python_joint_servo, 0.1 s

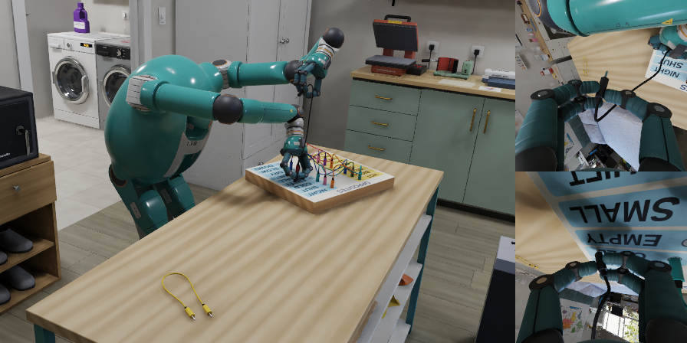R joints 114 27 -86 79 64 -103 12, 589 -55 69, 36 -49 -80, 50 82 -28, 3, tips 0 -13 129, 12 10 132, -12 5 129. L joints 117 37 -40 60 110 -89 -55, 582 -55 362, -7 -73 -68, 32 63 -71, 2, tips 0 12 130, 12 -10 132, -12 -5 130. Torso joints 395. Base. Camera 1252 -1552 705, -45 82 -35, 87 50 6
right.servo_j([1.989, 0.466, -1.492, 1.378, 1.119, -1.805, 0.210])
right.gripper.move(0.003)
right.move_thumb(0.000, -0.013, 0.129)
right.move_index(0.012, 0.010, 0.132)
right.move_middle(-0.012, 0.005, 0.129)
left.servo_j([2.033, 0.648, -0.690, 1.041, 1.916, -1.554, -0.952])
left.gripper.move(0.002)
left.move_thumb(0.000, 0.012, 0.130)
left.move_index(0.012, -0.010, 0.132)
left.move_middle(-0.012, -0.005, 0.130)
torso.move(0.395)
base.move(0.000, 0.000, 0.000)

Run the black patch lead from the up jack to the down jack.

right.servo_j([1.997, 0.473, -1.485, 1.394, 1.126, -1.818, 0.214])
right.gripper.move(0.000)
right.move_thumb(0.000, -0.006, 0.126)
right.move_index(0.012, 0.002, 0.127)
right.move_middle(-0.012, 0.004, 0.128)
left.servo_j([2.035, 0.648, -0.688, 1.016, 1.916, -1.564, -0.974])
left.gripper.move(0.000)
left.move_thumb(0.000, 0.008, 0.128)
left.move_index(0.012, -0.003, 0.128)
left.move_middle(-0.012, -0.004, 0.129)
